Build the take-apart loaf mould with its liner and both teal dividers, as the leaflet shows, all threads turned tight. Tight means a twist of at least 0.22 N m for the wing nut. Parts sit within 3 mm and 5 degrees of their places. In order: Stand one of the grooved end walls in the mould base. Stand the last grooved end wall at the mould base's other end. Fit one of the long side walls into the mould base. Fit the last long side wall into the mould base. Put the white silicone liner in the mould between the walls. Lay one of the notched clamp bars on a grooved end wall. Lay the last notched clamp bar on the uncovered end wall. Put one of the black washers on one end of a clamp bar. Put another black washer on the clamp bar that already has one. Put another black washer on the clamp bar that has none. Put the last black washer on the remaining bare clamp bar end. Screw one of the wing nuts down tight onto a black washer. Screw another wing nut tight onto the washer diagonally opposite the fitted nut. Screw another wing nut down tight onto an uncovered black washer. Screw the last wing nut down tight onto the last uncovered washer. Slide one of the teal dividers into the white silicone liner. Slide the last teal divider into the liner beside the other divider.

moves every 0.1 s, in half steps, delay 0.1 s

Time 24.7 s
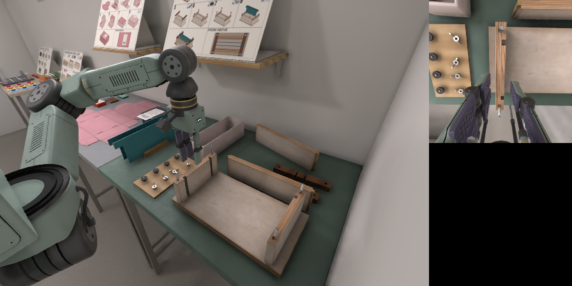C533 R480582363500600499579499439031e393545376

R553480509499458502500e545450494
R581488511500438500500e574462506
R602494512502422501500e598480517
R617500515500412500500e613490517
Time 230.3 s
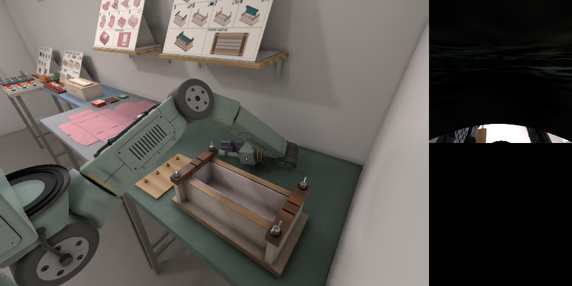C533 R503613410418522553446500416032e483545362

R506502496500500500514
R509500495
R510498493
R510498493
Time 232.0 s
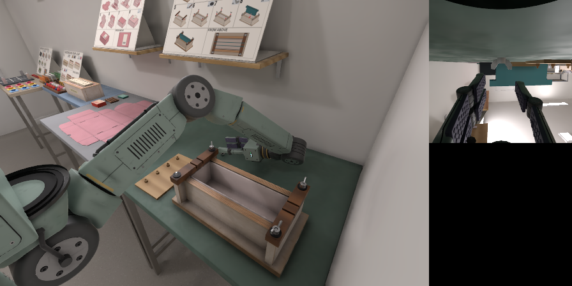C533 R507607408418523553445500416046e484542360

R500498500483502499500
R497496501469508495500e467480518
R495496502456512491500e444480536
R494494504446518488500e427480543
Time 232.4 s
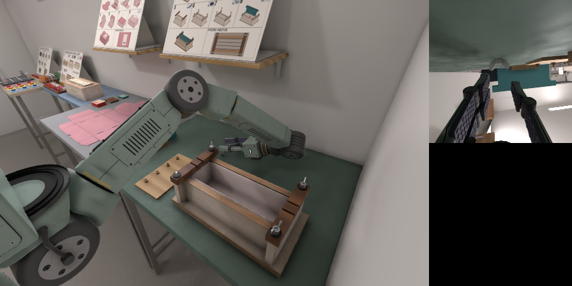C533 R507607408421534551442487420029e480540362

R492496503442522486500e418484544
R492496503443526485500
R492498503446530484500
R495498502446532484500e418492530
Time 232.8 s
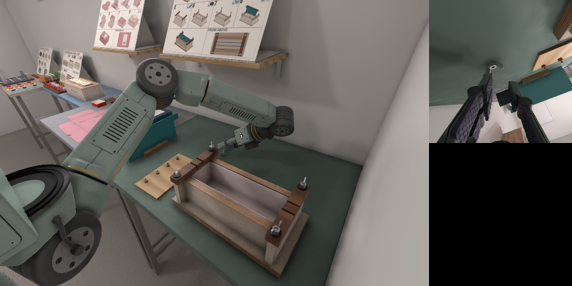C533 R505606408435563544426464443025e463535370

R495502502449534483500e414512537
R494506504450538479500
R493508501455540479500e411530534
R495508502458544476500e411542534
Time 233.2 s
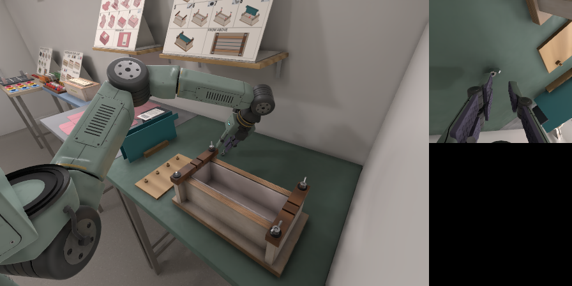C533 R504606409457585530410461481025e445535376

R494512504459544474500
R494512504462546473500
R497512503466546473500
R497506505472540476500
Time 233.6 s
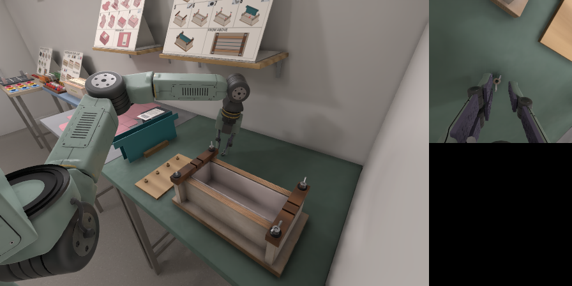C533 R503609409483598513405480524025e427543382

R497500505479530479500
R500498504487520485500
R501500503493512492500
R502502501495506496500
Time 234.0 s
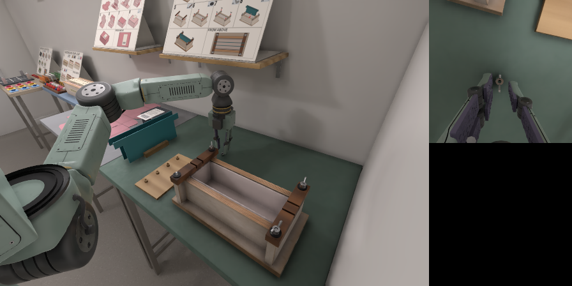C533 R502609410499600502410498544025e417550384

R500502500498502499500
hold
hold
hold
R498514499
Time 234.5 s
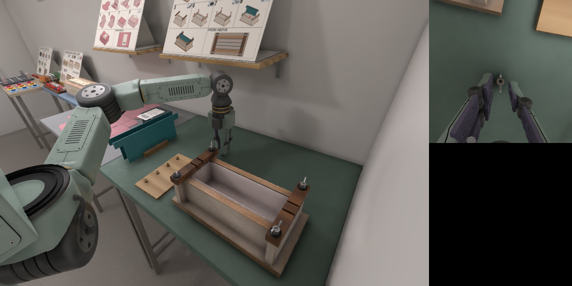C533 R503609410499600500411499546025e416551384

R498528499
R500530500
R500522500
R500512500
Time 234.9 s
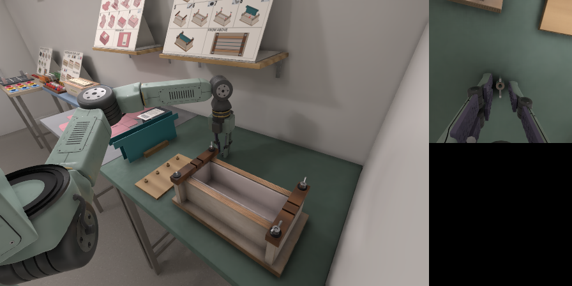C533 R502614410499600500411499546025e416553385

hold
hold
R500500500499500497475
hold
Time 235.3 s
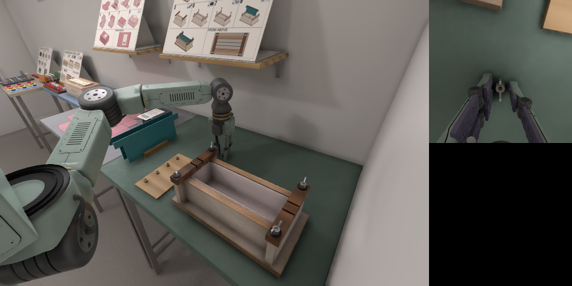C533 R502615410499600500411499546025e416554385

R500500500500500500500
hold
hold
hold
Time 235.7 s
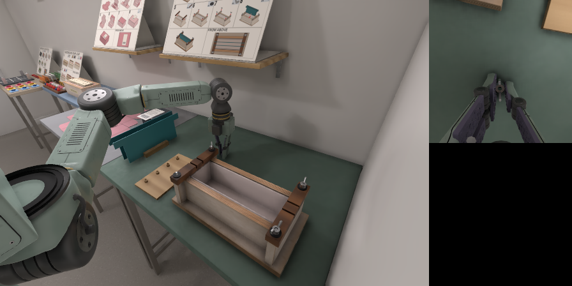C533 R502615410500600500411500546012e416554385

hold
hold
hold
hold
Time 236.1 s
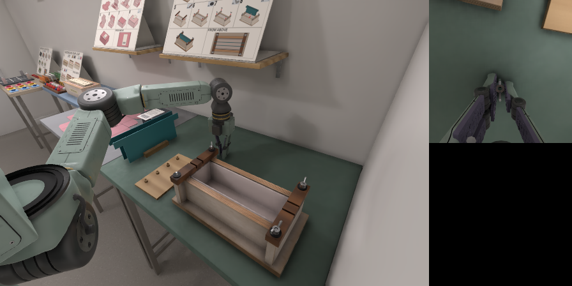C533 R502615410500600500411500546011e416554385

R495490496500498500500
R489480490500494500500
R473466477500486500500
R456454462500476500500
